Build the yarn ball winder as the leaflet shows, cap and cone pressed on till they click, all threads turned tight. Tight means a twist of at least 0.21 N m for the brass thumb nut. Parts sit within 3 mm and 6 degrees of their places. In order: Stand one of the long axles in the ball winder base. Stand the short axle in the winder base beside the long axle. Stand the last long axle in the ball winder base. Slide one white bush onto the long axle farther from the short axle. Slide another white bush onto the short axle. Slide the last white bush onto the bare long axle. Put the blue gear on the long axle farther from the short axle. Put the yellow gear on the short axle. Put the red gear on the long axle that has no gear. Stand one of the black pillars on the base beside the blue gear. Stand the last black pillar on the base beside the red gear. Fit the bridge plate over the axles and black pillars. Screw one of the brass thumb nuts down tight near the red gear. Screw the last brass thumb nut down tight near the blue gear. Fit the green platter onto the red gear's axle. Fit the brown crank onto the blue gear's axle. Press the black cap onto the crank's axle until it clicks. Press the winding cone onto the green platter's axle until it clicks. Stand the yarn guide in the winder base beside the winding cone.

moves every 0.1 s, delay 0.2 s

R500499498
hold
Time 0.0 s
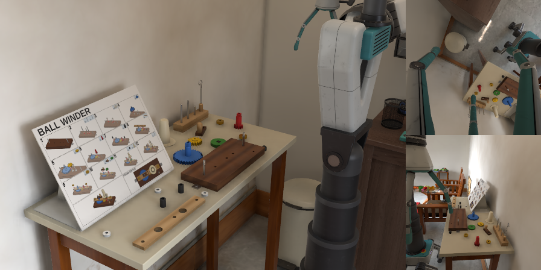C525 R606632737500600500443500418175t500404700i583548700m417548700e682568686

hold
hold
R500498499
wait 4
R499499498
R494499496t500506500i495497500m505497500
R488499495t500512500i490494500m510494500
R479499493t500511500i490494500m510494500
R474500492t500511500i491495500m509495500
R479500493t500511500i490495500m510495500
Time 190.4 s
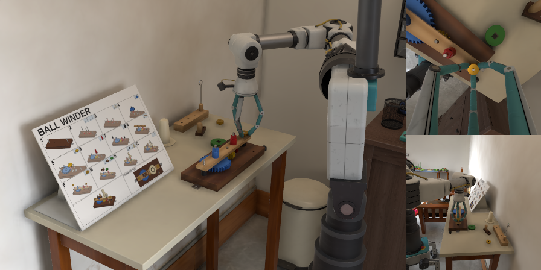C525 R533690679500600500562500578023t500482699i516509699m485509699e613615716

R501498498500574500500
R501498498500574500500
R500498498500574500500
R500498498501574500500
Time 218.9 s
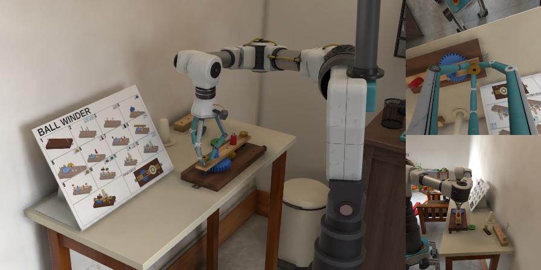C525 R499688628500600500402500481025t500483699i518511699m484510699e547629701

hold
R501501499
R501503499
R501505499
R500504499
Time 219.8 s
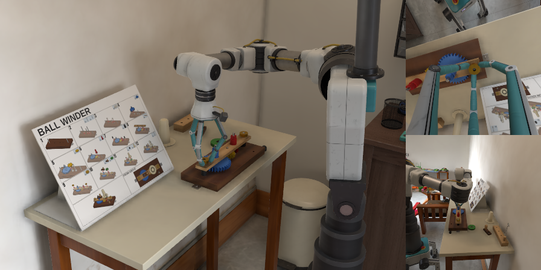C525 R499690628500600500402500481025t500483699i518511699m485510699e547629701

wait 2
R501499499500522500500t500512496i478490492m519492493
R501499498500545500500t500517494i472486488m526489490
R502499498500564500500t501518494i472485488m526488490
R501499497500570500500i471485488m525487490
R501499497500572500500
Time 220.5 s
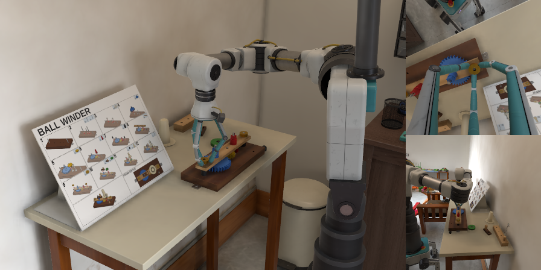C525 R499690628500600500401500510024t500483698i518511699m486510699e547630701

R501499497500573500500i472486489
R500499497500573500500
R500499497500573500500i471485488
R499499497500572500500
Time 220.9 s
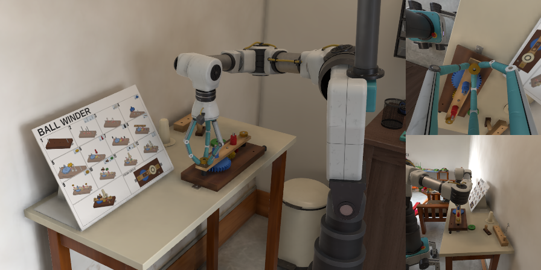C525 R499690628500600500439500579023t500483698i518511699m486510699e547633700

R499499497500572500500e501504499
R499499498501572500500
R499499498501573500500e501492503
R498499498500573500500
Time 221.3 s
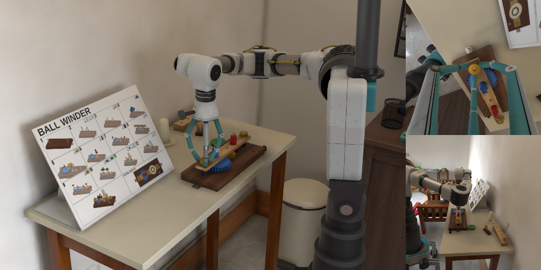C525 R499690627500600499516501599024t500483698i518511699m486510699e547634699

R498499499500573501500t501517495i472485489
R499499499500573500500
R499499500500572500500
R499499500500572500500
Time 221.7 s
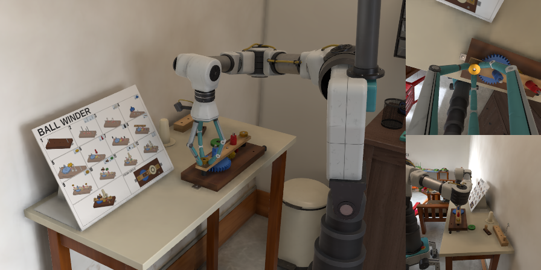C525 R498690627500600500584500555023t500484698i518511699m486510699e546634699

R499499500500572500500e503501502
R500499500500573500500t501516494i473484488e502491503
R500499501500573500500
R500499501500573500500
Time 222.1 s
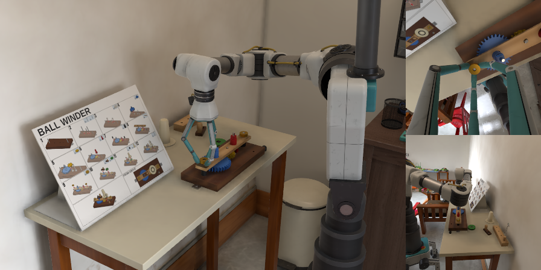C525 R498690627500600499597500476023t500484698i518511699m486510699e546634699

R501499501500572500500
R501499501500572500500
R501499501500572500500t501512496i479488492m518489493e503504500
R502499500500573500500t500504499i493496498m506496498
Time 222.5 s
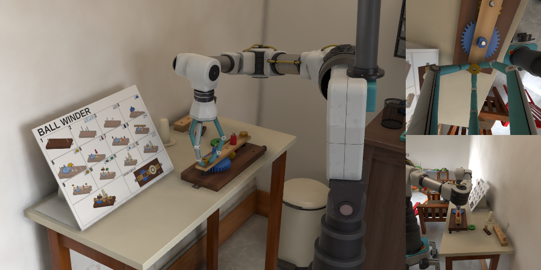C525 R498690628500600499548500412023t500484698i519511699m487510699e547634700

R502499500500569500500t500499500i500501500m499500500
R502499499500550500500t500499500i500501500m499501500
Rt500498500i501501500m499500500
R501499499500510500500t500498500i501501500m498501500
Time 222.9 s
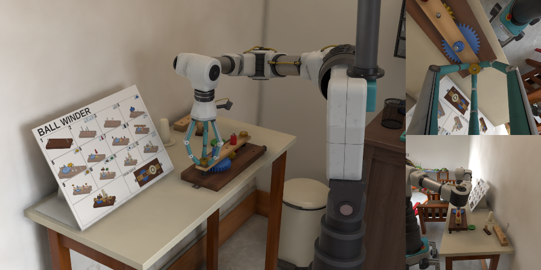C525 R498690628499600500470500404027t500482699i520511699m485511699e547636699

Rt500497500i502502500m497501500
R501499499t500497500i501501500m496502500
Rt500497500m496501500
R501499498500488500500i499499500m497500500
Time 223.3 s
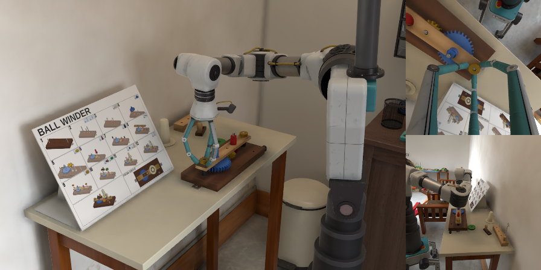C525 R498690628499600500456500410033t500479699i522513699m483513699e548636699

R501499497500465500500t500498501
R502498496500444500500
R501498497501432500500
R501498498501429500500
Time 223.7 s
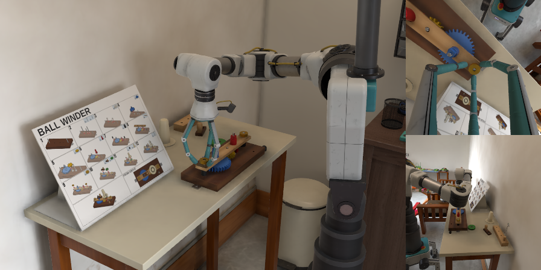C525 R498690628500600500476499403036t500476699i521512699m479513699e547636699

R501499498501428500500m499500500
R501499499500427500500e502492503
R501499499500427500500
R500499499500427500500
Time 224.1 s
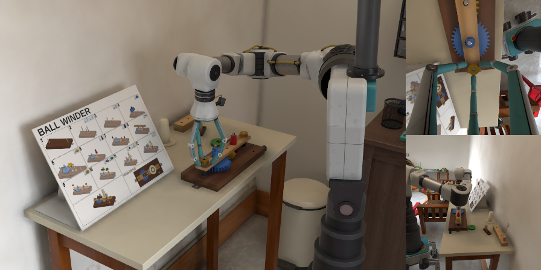C525 R499690628500600500553500415037t500475700i521512699m479513699e547634700

R500499499500427500500
R500499499500426500500
R501499499500426500500
R501498499500427500500e502492503
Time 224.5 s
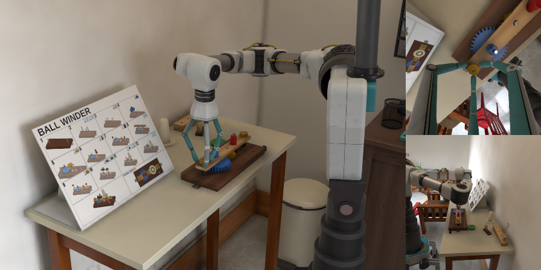C525 R498690628500600500598500482037t500475700i521512699m478513699e547632700

R501498499500427500500
R501498499500427500500
R501499498500427501500
R500499498500427501500
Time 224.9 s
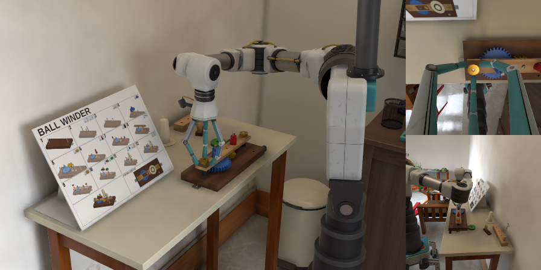C525 R499690628500600500579500561037t500475700i521512699m478513699e547629701

R501499498500427500500
R501499499500426500500
R501499499500426500500
R501499499500427500500e503493503
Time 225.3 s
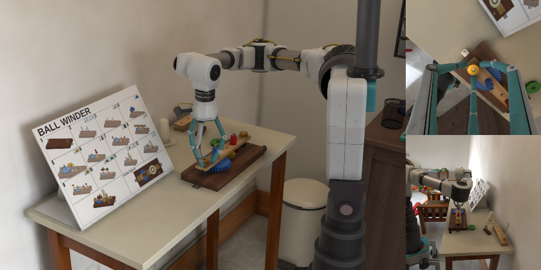C525 R499690628500600500508500600037t500475700i521512699m478513699e547628701

R501498499500427500500
R500498499500427500500
R500499499500427500500
R500499499500427500500
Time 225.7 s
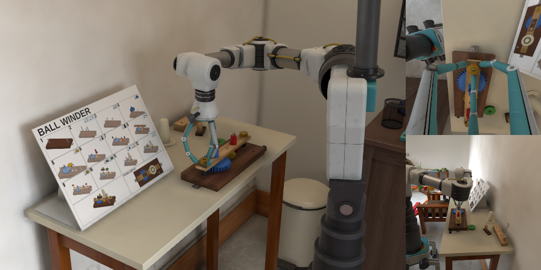C525 R499689628500600500432500573037t500475700i521512699m478513699e547626701

R501499499500427500500
R501499499500426500500t500505500i497498501m504497500
R501499499500426500500
R500499498500439501500t500505500i496498500m504497500
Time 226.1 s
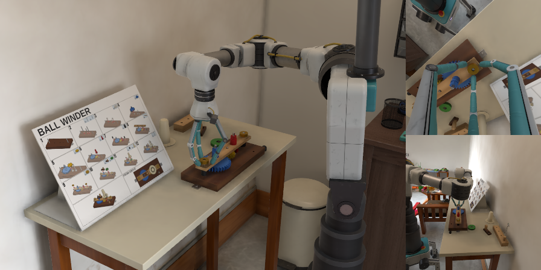C525 R499689628500600500400500499036t500476700i521512699m478513699e547625701

R500498498500462501500t500505500i495497500m504498500
Rt500501500i495497500m504498500
R500499499501495500500t500503499i498499499m502499499
Rt500510497i489493496m511494496e501496502
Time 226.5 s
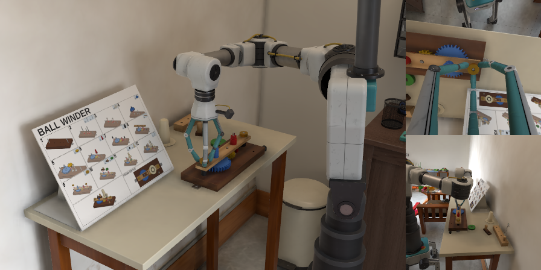C525 R499689627500600499420499440026t500480700i517510700m483510700e547625702

Rt500518494i480488491m520489492
R501499499500500500500t500522492i474484488m526486489
Rt500522492
R500498499500503500500
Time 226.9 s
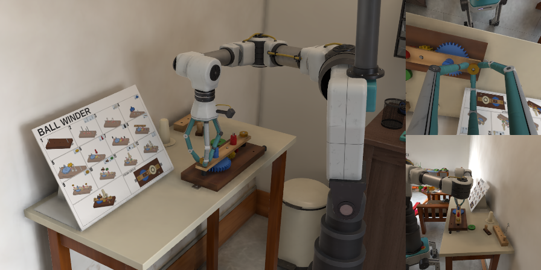C525 R499690628500600500421500438023t500482699i516509699m484508699e546624702

R500498499500523500500
R500498499500545500500
R500498499500563500500
R500498498500570500500
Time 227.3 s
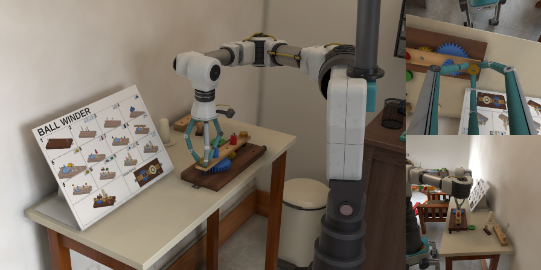C525 R499690628500600500414500448023t500482699i516509699m485509699e547624702

R500498498500572500500m523484490
R500498498500573500500
R500498499500573500500
R500498499500573500500
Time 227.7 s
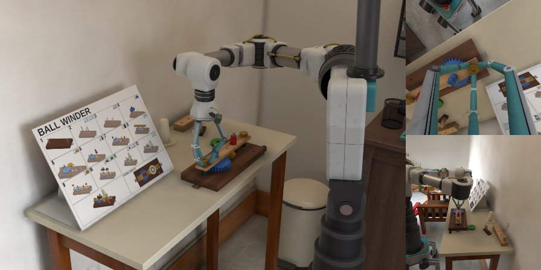C525 R499690628500600500403500524023t500482699i516509699m485509699e547626701

R500498499500573500500e503502501
R500499499501574500500
R500498499501574500500
R500498499501574500500
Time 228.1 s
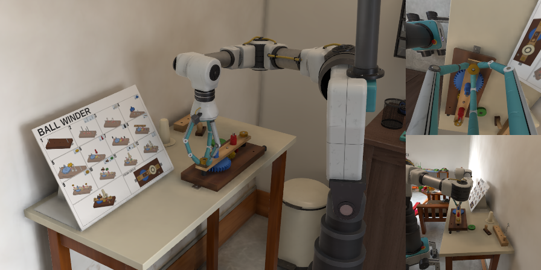C525 R499690628500600499452501588023t500482699i516509699m485509699e547627701

R500498499500573501500
R500498499500573501500
R501498499500573501500
R501499499500573500500t500520493i475485489m525484489e503503501
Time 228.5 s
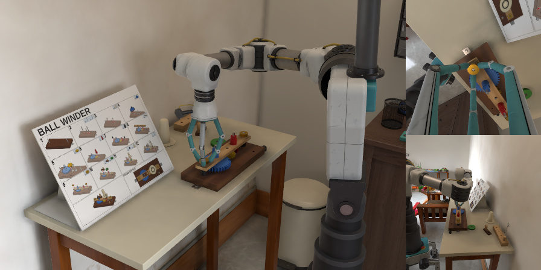C525 R499690627500600500533500595023t500482699i515509699m484509699e547629701

R500498499500573500500
R500498499500573500500
R500498499500573500500
R501499499500573500500
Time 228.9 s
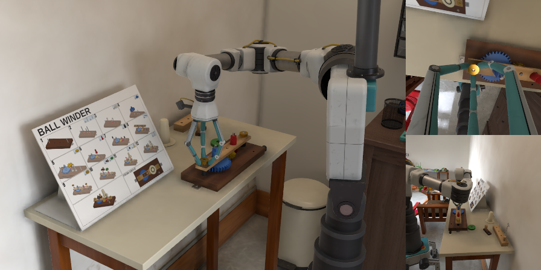C525 R499690628500600500592500540023t500482699i515509699m484509699e547630701

R501498499500574500500
R501498499500574500500
R501499499500573500500
R500498499500573500500e502504500
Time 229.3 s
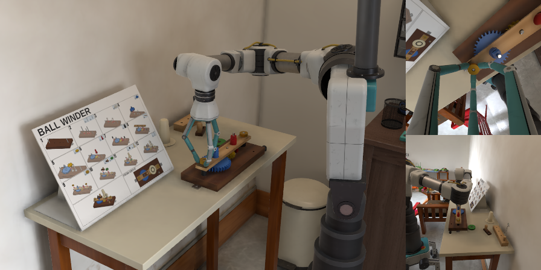C525 R499690628500600500591500459023t500482699i516509699m484509699e547633700

R500498499500573500500
R500498499500573500500t500515495i480488492m519488492
R501498499500573500500t500505499i493496498m506496498
R501498499500570500500t500499500i500501500m499500500
